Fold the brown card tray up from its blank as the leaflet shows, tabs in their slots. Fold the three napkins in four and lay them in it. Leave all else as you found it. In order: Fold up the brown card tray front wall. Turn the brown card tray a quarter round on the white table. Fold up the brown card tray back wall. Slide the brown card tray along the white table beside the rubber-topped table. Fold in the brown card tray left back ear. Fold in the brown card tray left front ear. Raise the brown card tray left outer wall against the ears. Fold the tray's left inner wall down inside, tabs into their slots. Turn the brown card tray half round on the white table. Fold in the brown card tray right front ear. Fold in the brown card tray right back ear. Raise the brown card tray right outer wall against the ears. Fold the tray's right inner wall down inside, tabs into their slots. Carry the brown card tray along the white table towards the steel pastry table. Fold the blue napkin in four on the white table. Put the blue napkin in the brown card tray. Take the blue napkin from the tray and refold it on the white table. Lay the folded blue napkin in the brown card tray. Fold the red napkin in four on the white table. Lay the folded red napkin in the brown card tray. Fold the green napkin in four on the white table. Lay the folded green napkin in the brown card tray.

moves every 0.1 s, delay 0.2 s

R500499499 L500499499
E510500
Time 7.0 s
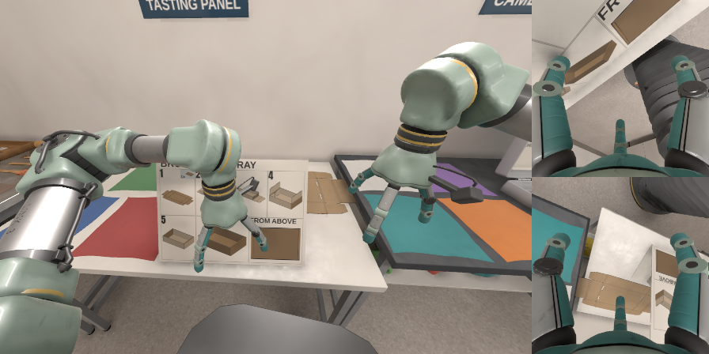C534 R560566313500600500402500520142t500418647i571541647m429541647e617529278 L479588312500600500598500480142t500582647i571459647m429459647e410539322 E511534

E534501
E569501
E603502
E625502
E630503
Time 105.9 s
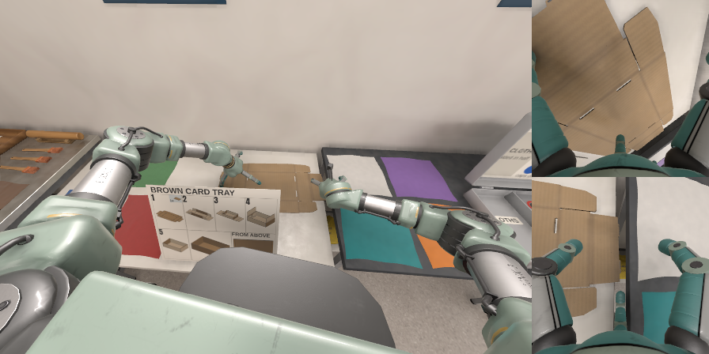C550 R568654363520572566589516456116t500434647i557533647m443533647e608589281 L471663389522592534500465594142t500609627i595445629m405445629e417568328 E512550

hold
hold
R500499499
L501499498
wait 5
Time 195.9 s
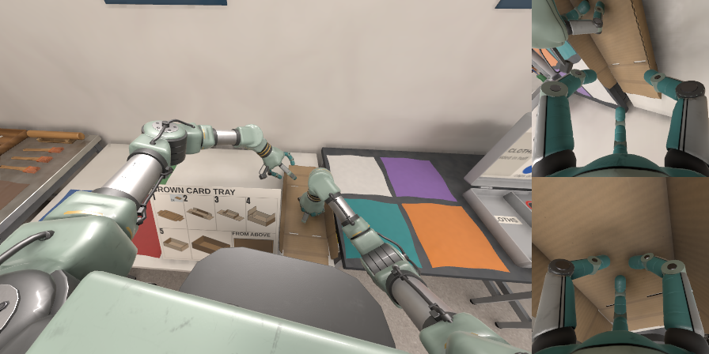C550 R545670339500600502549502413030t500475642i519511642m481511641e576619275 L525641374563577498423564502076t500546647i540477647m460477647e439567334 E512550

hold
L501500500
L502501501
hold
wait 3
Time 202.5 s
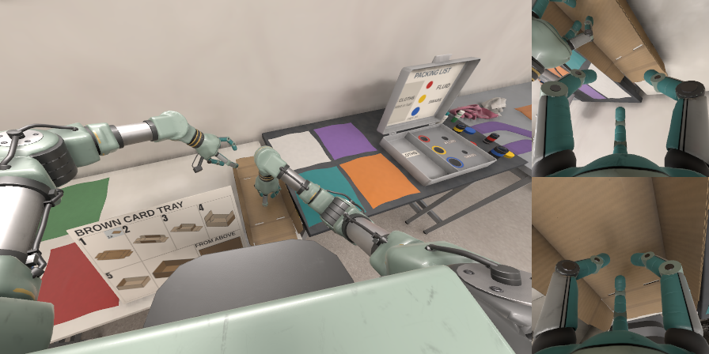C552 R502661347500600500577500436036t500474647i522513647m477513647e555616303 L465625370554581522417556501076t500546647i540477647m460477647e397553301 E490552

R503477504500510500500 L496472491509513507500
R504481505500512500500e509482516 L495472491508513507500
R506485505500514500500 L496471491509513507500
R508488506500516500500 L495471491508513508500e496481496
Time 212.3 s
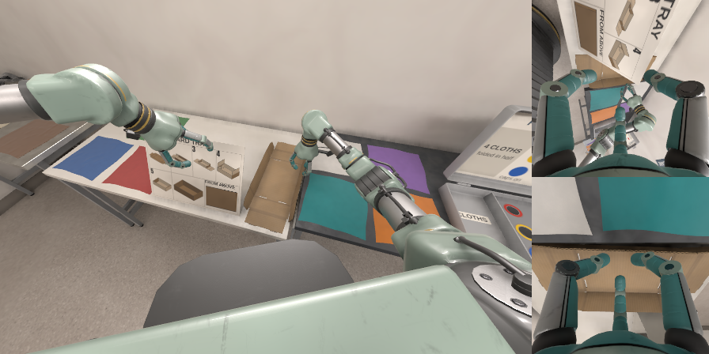C552 R541646375500600500427500431036t500474647i522513647m477513647e577597315 L450586342534587537457479588076t500546647i540477647m460477647e374527279 E490552

R510499499501506500500 B490483524
R510499499500506500500 B490483524
R510499500500506500500 B490483524
R509498500500506500500 B490483523
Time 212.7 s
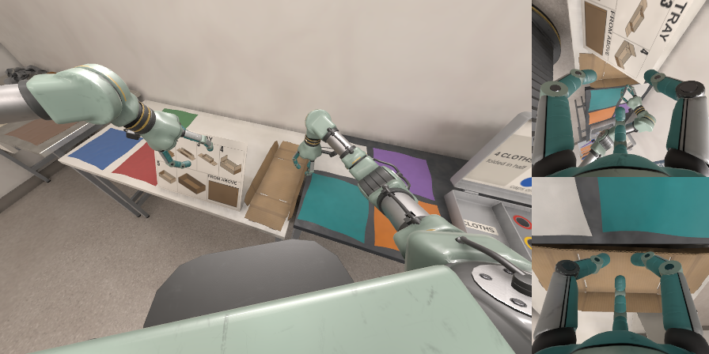C552 R544646376500600500423500436036t500474647i522513647m477513647e579596314 L450586342534587537457479588076t500546647i540477647m460477647e374527279 E490552

R510498499500506500500 B490484523
R509498498500505500500 B490484523
R510499498500505500500 B489484523
R509498498500505500500 B489483523
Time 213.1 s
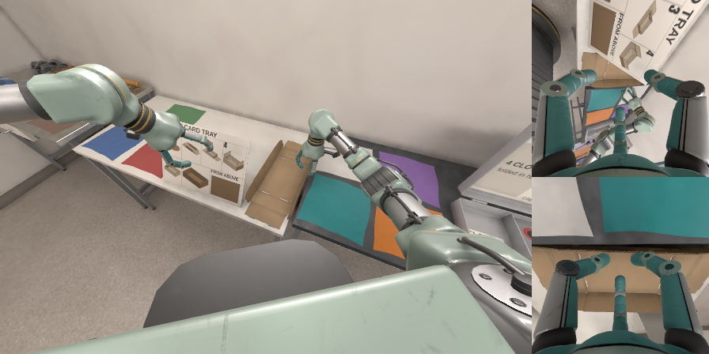C552 R548646376500600500419500441036t500474647i522513647m477513647e581596313 L450586342534587537457479588076t500546647i540477647m460477647e374527279 E490552

R510498498501506500500 B490483523
R510498498501506500500 B490484523
R510499499500506500500 B490484523
R509499499500506500500 B490484523
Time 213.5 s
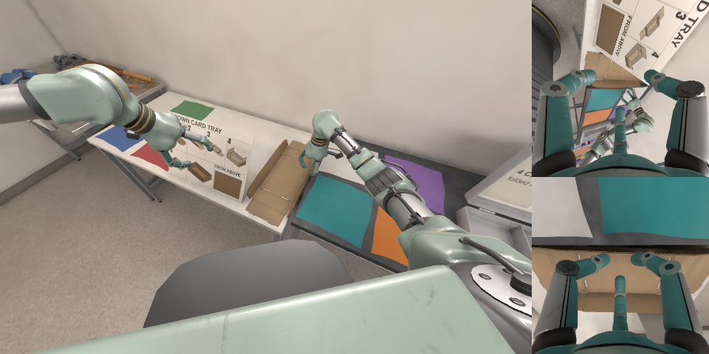C552 R551646376500600500415500447036t500474647i522513647m477513647e583596313 L450586342534587537457479588076t500546647i540477647m460477647e374527279 E490552

R508498498500506500500 B490484523
R509498498500505500500 B490485522
R509498497500505500500 B490485522
R508498497500505500500 B491484521
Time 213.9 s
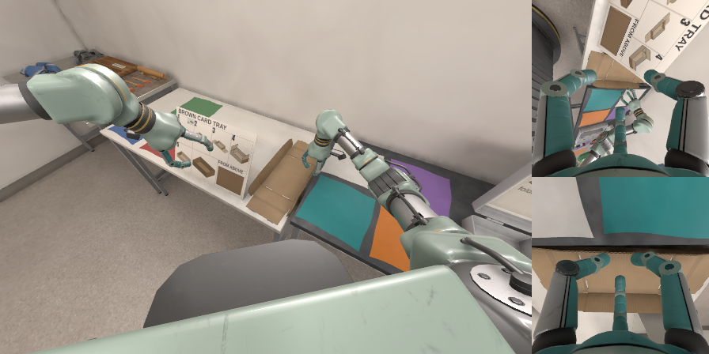C552 R554646375500600500412500452036t500474647i522513647m477513647e585595312 L450586342534587537457479588076t500546647i540477647m460477647e374527279 E490552

R508499497500505500500 B491484521
R508499498500505500500 B491485521
R509499498500505500500 B490486521
R508498497500505500500 B491485521
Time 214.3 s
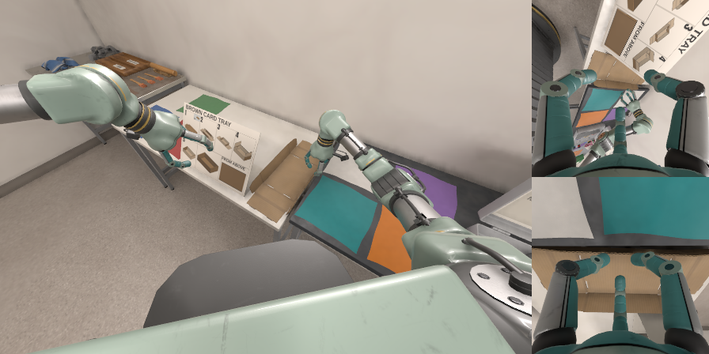C552 R556646375500600500410500457036t500474647i522513647m477513647e587595311 L450586342534587537457479588076t500546647i540477647m460477647e374527279 E490552

R507498496500505500500 B491485520
R507498496500505500500 B491486520
R508499497500505500500 B491487520
R508498497500505500500 B492486520
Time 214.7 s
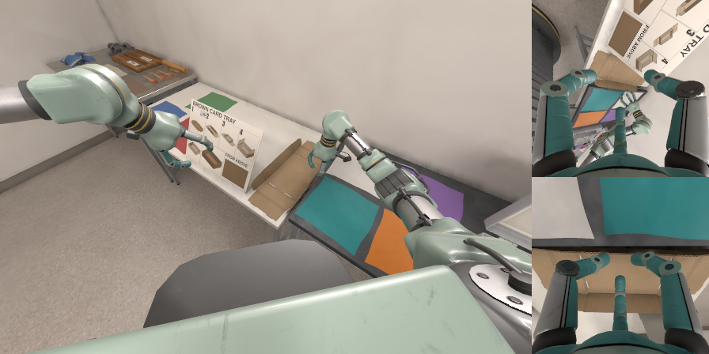C552 R559646374500600500407500463036t500474647i522513647m477513647e589595311 L450586342534587537457479588076t500546647i540477647m460477647e374527279 E490552

R507498497500505500500 B492486519
R507499497500505500500 B492487518
R508499496500505500500 B492488518
R507498496501504500500 B492487518
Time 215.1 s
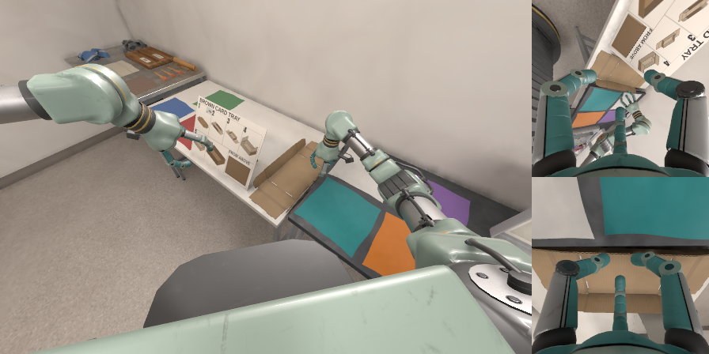C552 R561646374500600500405500468036t500474647i522513647m477513647e591595310 L450586342534587537457479588076t500546647i540477647m460477647e374527278 E490552

R506498496500504500500 B492487517
R506498497500504500500 B492488517
R507498496500504500500 B493489516
R506498497500504500500 B493489516
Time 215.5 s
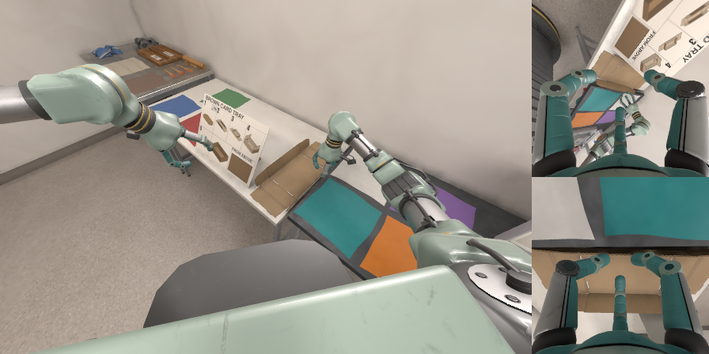C552 R564646373500600500404500473036t500474647i522513647m477513647e593595308 L450586342534587537457479588076t500546647i540477647m460477647e374527278 E490552

R505498496500504500500 B493489516
R505499497500504500500 B493489516
R505499496500503500500 B493489515
R506498496500503500500 B494490514
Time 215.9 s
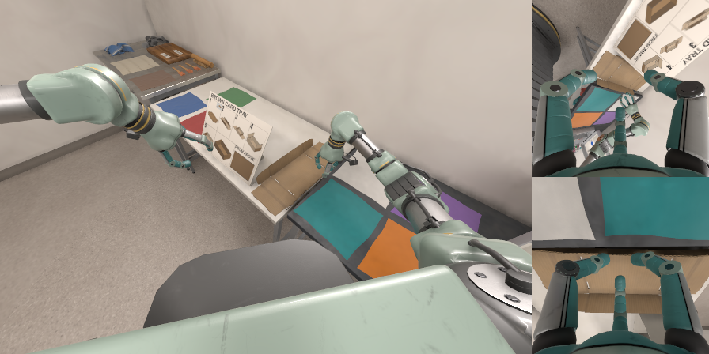C552 R566646372500600500403500477036t500474647i522513647m477513647e594595307 L450586342534587537457479588076t500546647i540477647m460477647e374527278 E490552

R505498496500503500500e498503499 B494491513
R505498497500503500500e499502498 B494491513
R503499497500503500500 B494491513
R504498497501503500500 B495491512
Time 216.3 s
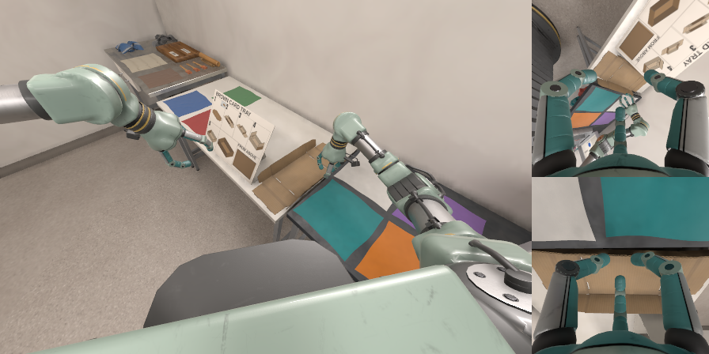C552 R567646371500600500402500481036t500474647i522513647m477513647e595595307 L450586342533587537457479588076t500546647i540477647m460477647e374527278 E490552

R504498496500503500500 B495492511
R504499497500503500500 B495492511
R504499497500503500500 B495493511
R503498497 B495493510
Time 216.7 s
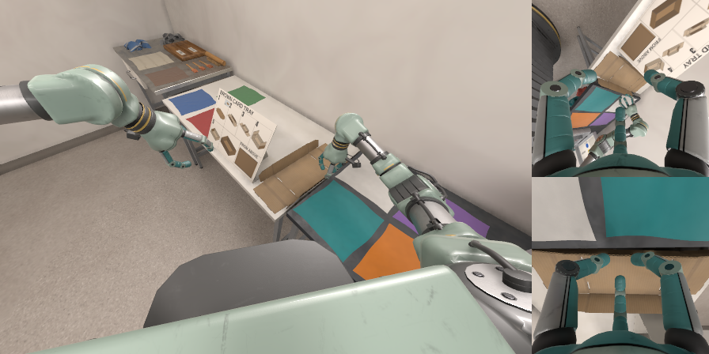C552 R569646371500600500401500484036t500474647i522513647m477513647e597595306 L450586342534587537457479588076t500546647i540477647m460477647e374527277 E490552

R503498497500502500500 B496493509
R502498497500502500500 B496494509
R503499497500502500500 B497494508
R503499497500502500500 B496495508
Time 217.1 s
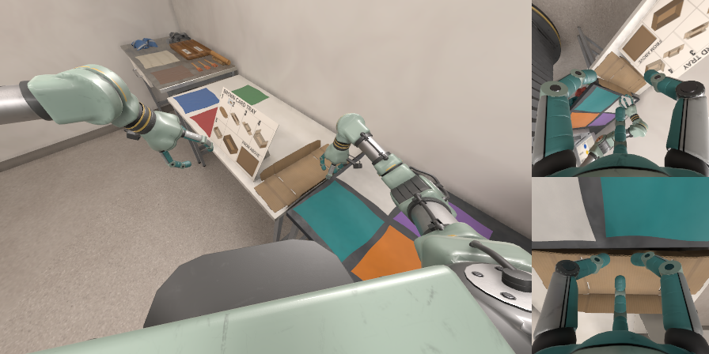C552 R570646370500600500401500487036t500474647i522513647m477513647e597595305 L450586342534587537457479588076t500546647i540477647m460477647e374527278 E490552

R502498497500502500500 B497495507
R502498497500502500500 B497496507
R502498497 B497496506
B497496505
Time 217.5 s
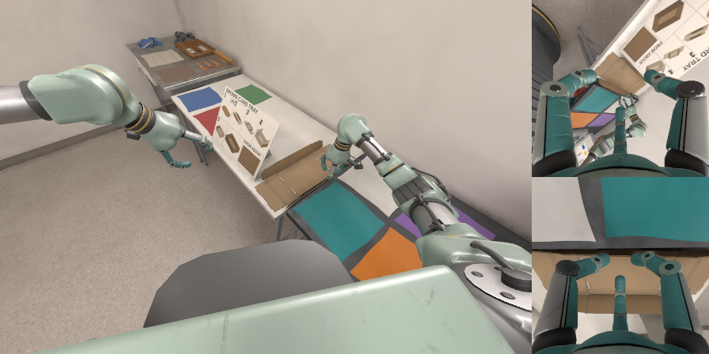C552 R571646369500600500401500489036t500474647i522513647m477513647e598595305 L450586342533587537457479588076t500546647i540477647m460477647e374527278 E490552

R502498498500501500500 B498496504
B499497504
R501498499500502500500 B499498504
B498498503
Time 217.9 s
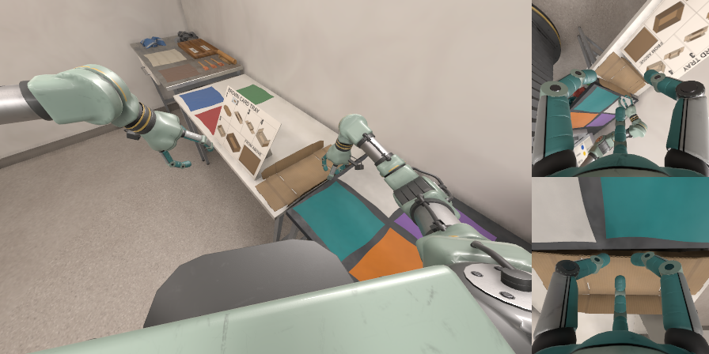C552 R572646369500600500400500491036t500474647i522513647m477513647e599595304 L450586342534587537457479588076t500546647i540477647m460477647e374527278 E490552

R500498498 B499498502
B499499502
hold
hold
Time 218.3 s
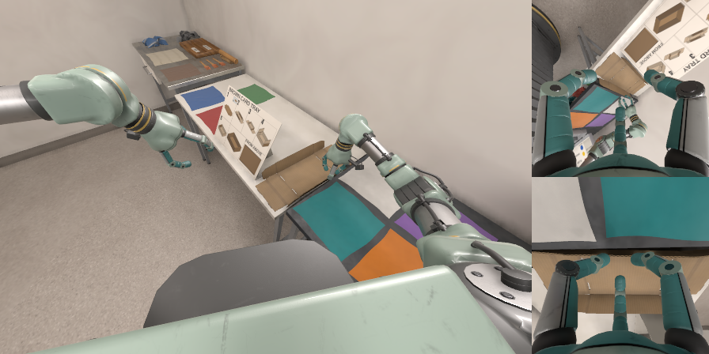C552 R572646369500600500400500492036t500474647i522513647m477513647e599595304 L450586342534587537457479588076t500546647i540477647m460477647e374527277 E490552

hold
R493501495t500503499i496498499m504498499 L501505500503506502500
R487503490t500510496i487493494m513493494 L502511501507513504500
R481506486t500504499i494497498m506497498 L503517502510518505500
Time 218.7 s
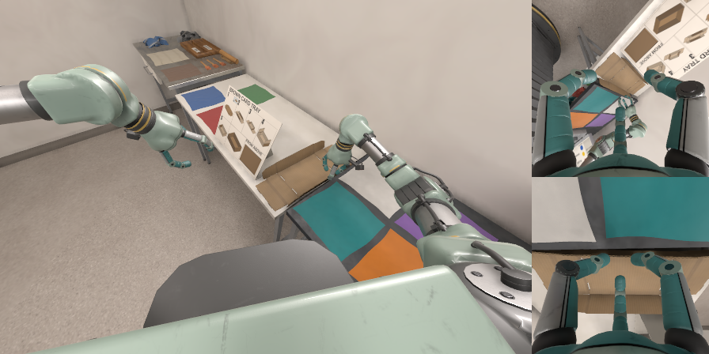C552 R572646369500600500400500492035t500474647i522513647m477513647e599595304 L450586342534587537457479588076t500546647i540477647m460477647e374527277 E490552

R480506485500501500500t500510496i487493494m512493494 L503518502511520505500
R480506486t500496502i506503503m494503503 L503518503511520506500
R481506487 L503518503510520506500
R486508490m492505504 L503518503510519506500
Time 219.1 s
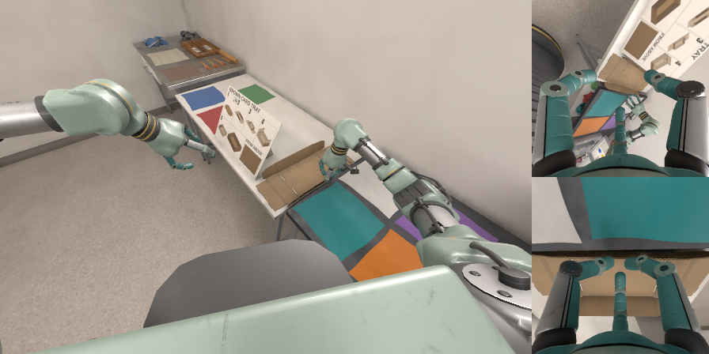C552 R566648365500600500400500492013t500483644i511507643m488507642e599596303 L451591343536585539476468592076t500546647i540477647m460477647e373532278 E490552

R493510494 L503519503510519505500
R498511497 L504519503511519505500
R500512499 L504518503511520506500
R500512499 L504518503511520506500
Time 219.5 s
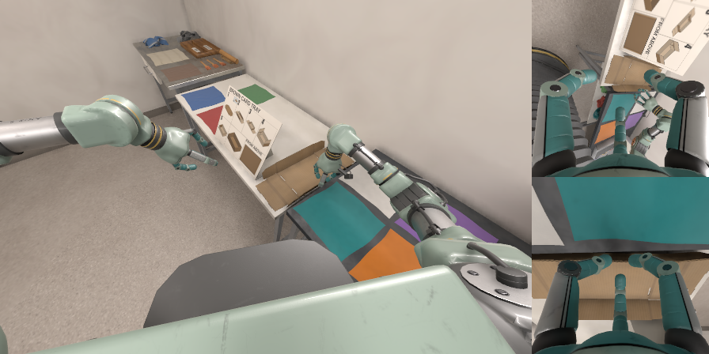C552 R562651363500600500400500493029t500477646i520511646m481511646e598599302 L452598345540583540499457590076t500546647i540477647m460477647e373538279 E490552

R500511499t500504500i497498500m503498500 L503519503511520506500
R500508499i496498500m504498500 L503525503510518505500
R499504500t500504500i496498500m504498500 L503532504509517505500
R499502500t500504500i496498500m504498500 L504537504509516505500
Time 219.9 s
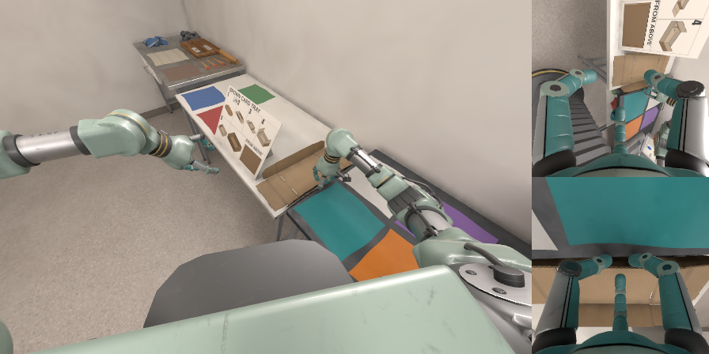C552 R562656363500600500400500493027t500479646i519511647m482511646e597601301 L453604346544580541522447581076t500546647i540477647m460477647e373545279 E490552

R499502501t500505500i495498500m504498500 L504540504508516504500
R499503501t500505500i495498500m504498500 L505540504509516504500
R499504501t500505500i494498500m504497500 L505541505508516504500e508526506
R500506502t500505500m504497500 L505541505509516505500e509522507
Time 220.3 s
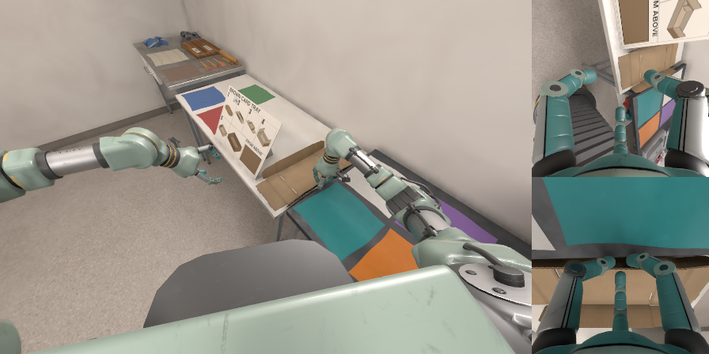C552 R562656363500600500400499493019t500484647i518508647m486508646e596601302 L455616348547579540539441570076t500546647i540477647m460477647e374553281 E490552

R500506502t500505500i493499499m504497500 L505541505508515505500e510523507
R501507502t500505500i492500499m504498500 L505540505509515505500e511523507
Rt500506500m500500499 L505538505508514505500e512515510
Rt500506499m500500499 L503527504506511503500e510505510
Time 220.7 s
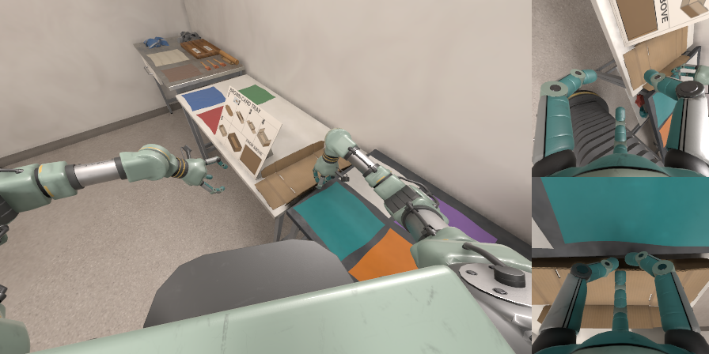C552 R561656364499600499400499493012t500489647i519506647m490506647e596601303 L456630350550577539554437556076t500546647i540477647m460477647e376561283 E490552

Rt500506499 L502514503503506502500
Rt500506497i490500497m507496497
Rt500516490i476492488m520488487
Rt500524483i466486477m530481476 L502499500
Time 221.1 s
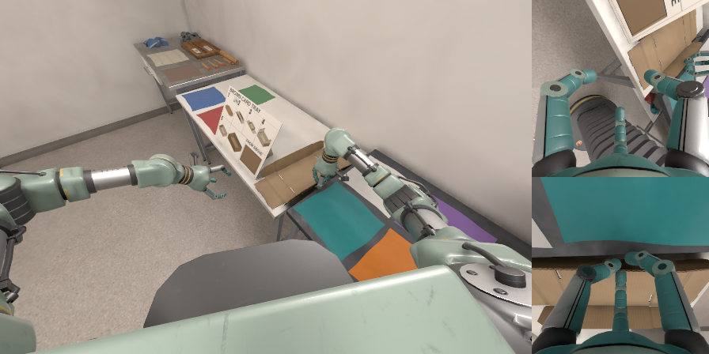C552 R561656364499600499400499493011t500493647i520505647m489508647e595601304 L457639352552576538562435545076t500546647i540477647m460477647e380565286 E490552

Rt500525481i471485476m532479471
R501503497501500499500i475486478m531479472
Ri476486479m530479473
hold
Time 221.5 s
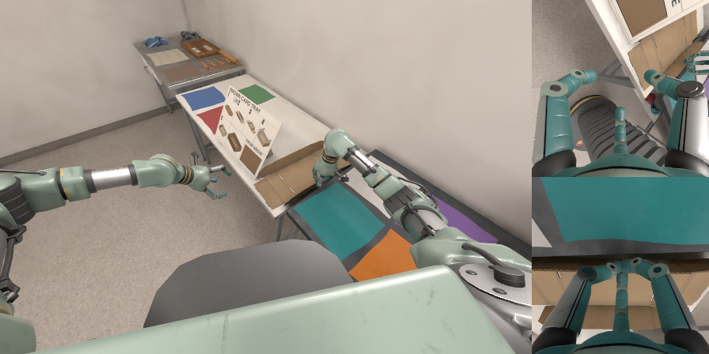C552 R561657364499600500400499493000t500497645i507504642m492508645e595602302 L457639351552577538562436545076t500546647i540477647m460477647e379565285 E490552

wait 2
R500501497
R499500496
R497500494
R494500492499498500500
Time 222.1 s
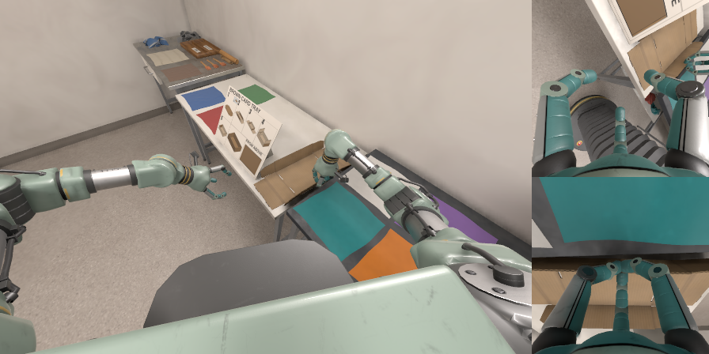C552 R561657364500600501400500494000t500497645i506504642m492508645e595602302 L457639351552577538562436545076t500546647i540477647m460477647e379565285 E490552

R490500490
R488500488499497500500
R485500486
R483500485e493507499
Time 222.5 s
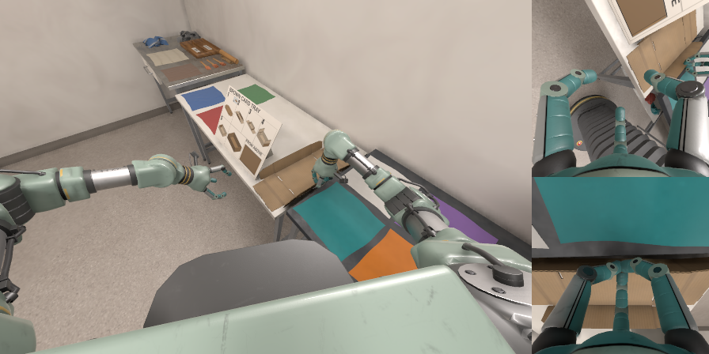C552 R560657363500600501400500493000t500497645i507503642m492508645e595602301 L457639351552577538562436545076t500546647i540477647m460477647e379565284 E490552

R482500483499498499500
R481500483
R480500482500498499500
R480500482500498500500
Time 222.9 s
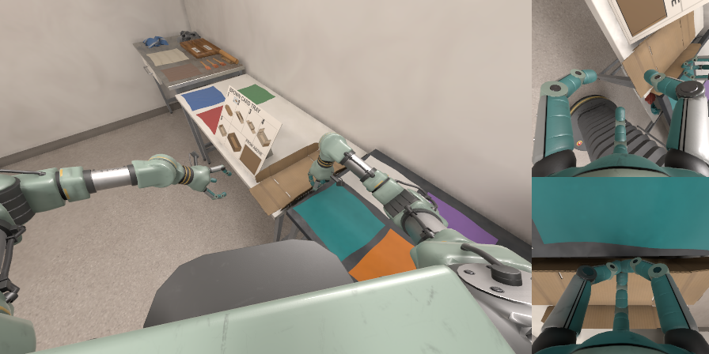C552 R555657359500600500400500491000t500496645i506503642m492508645e595603300 L457639351552577538562436545076t500546647i540477647m460477647e379565285 E490552

R480500482
R480500482499498500500i476487480
R480500482499498500500
R480500483
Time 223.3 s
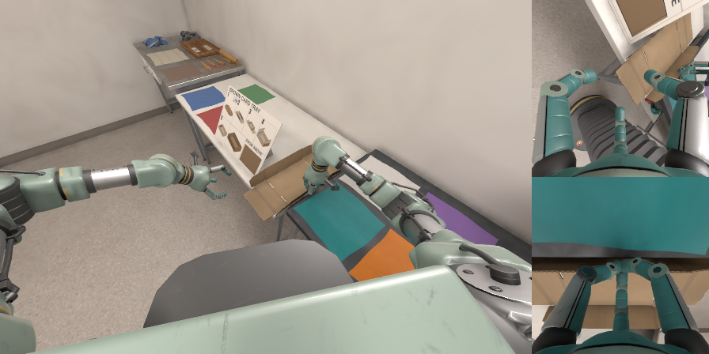C552 R549657354500600501401500490000t500496645i506503642m492508645e594605300 L457639351552577538562436545076t500546647i540477647m460477647e379565285 E490552

R480500483499498500500
R480500482
R480500482500498500500
R481500483500498500500e490507500
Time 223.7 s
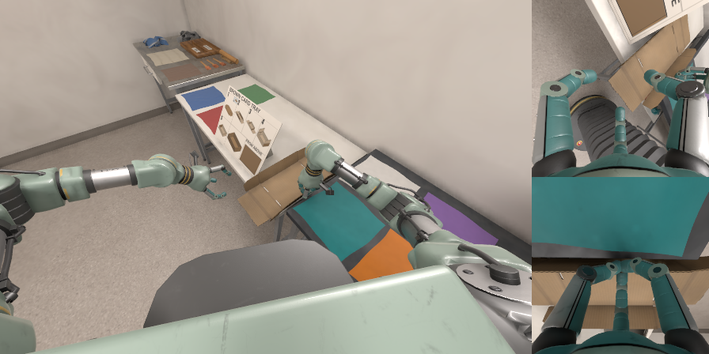C552 R543657349500600500401500489000t500496645i506503642m492508645e593606300 L457639351552577538562436545076t500546647i540477647m460477647e379565285 E490552

R486500487
hold
hold
hold
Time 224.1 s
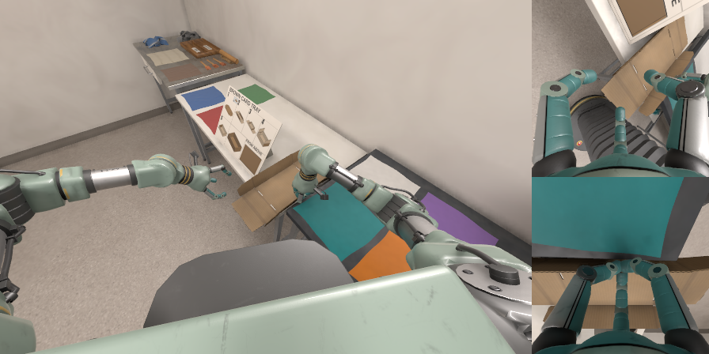C552 R537657344500600501401500487000t500496645i506503642m492508645e591607300 L457639351552577538562436545076t500546647i540477647m460477647e379565285 E490552

hold
R500500499499500500500
R500500500499501500500
R499499501
R499499502500502499500t500523483
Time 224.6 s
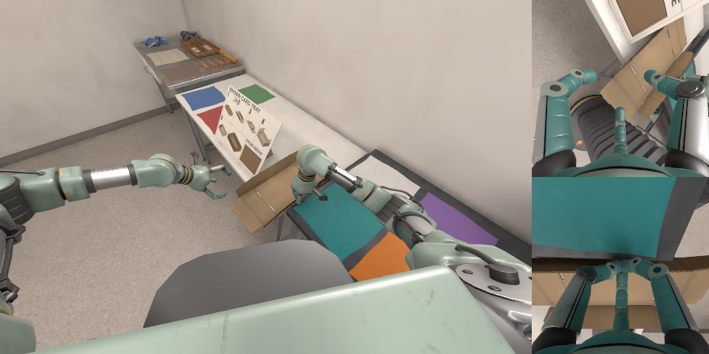C552 R536657344500600501401500487000t500496645i506503642m492508645e591607300 L457639351552577538562436545076t500546647i540477647m460477647e379564285 E490552

Rt500515489i483491488m522484483
Rt500498497i498499498m506493495
Rt500486501i509506504m493501501
Rt500485502i509507505m491503502
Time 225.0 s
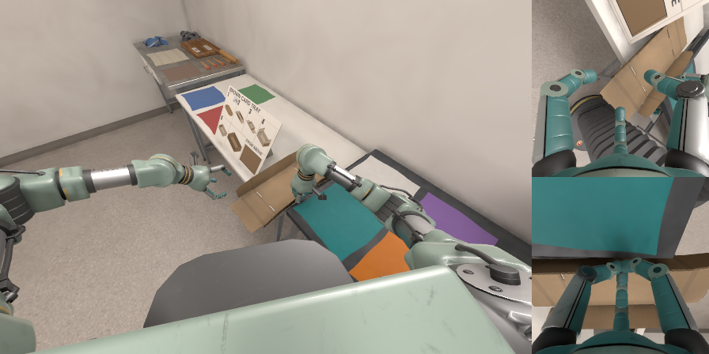C552 R536657344500600500401500489000t500496645i506503642m492508645e590607300 L457639351552577538562436545076t500546647i540477647m460477647e379564285 E490552

R501499499t500487502i508507504m490504502
Ri505504502m494502501
Rt500494502i505503501m498501500
Rm501500500
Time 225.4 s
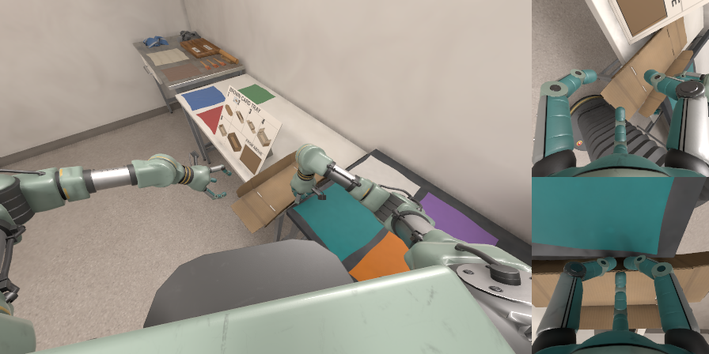C552 R536657345500600500401500489017t500484645i513508646m485509646e590607300 L457639351552577538562436545076t500546647i540477647m460477647e379564285 E490552

Ri501501501
Rt500502500i494496498m507496497
Rt500507497i488493494m513493494
Rt500509496i488492493m513493493
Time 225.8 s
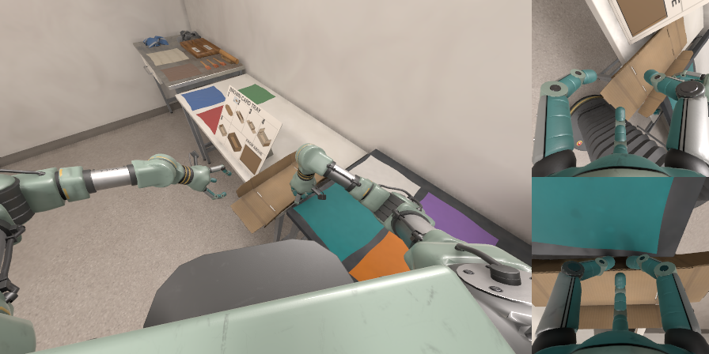C552 R536657345500600500401500489021t500482645i516509646m483510647e590607300 L457639351552577538562436545076t500546647i540477647m460477647e379564284 E490552

Rt500496502i506503502m495503502
Ri509507504m492506504
Rt500492504i510508505m491506505
Rt500493503i506505503m496503502
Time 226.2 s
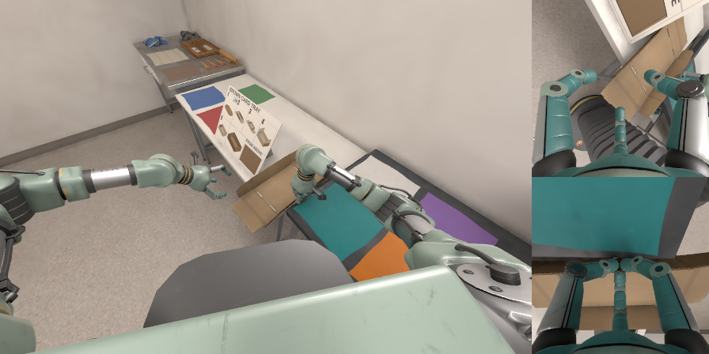C552 R536657344501600500401501489006t500488643i510504643m490505643e590607300 L457639351552577538562436545076t500546647i540477647m460477647e379564284 E490552

Ri505503502m499500500
R501497499t500492502i507504502m499500499 L503501500
R502491499t500491502 L508505501
R502486502t500491502i507503502 L512508504
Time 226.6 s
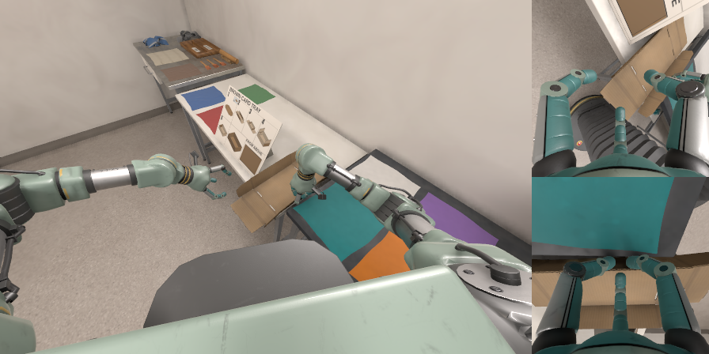C552 R536657345500600500401500489021t500483646i515510646m483510647e590607300 L457639351552577538562436545076t500546647i540477647m460477647e379564284 E490552

R502484506501500501500t500495501 L515510505
R500485513t500500499i501500499m498501500 L514511506
R499489520t500502499i498499499 L515512505
R498493527500501500500t500502499 L514511506
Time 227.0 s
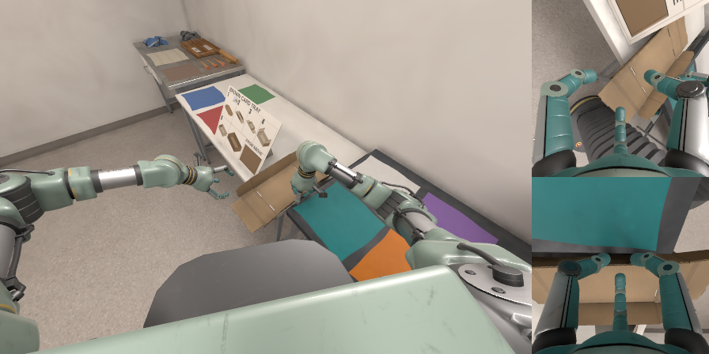C552 R536653345500600500401500489032t500474648i522513648m482510646e590605302 L460641352552577538562436545076t500546647i540477647m460477647e382566287 E490552

R498495533i498499499e476497515 L514511505
R498498536 L514511506
R498500537500500500500t500501500 L514511505
R498503534 L514511505
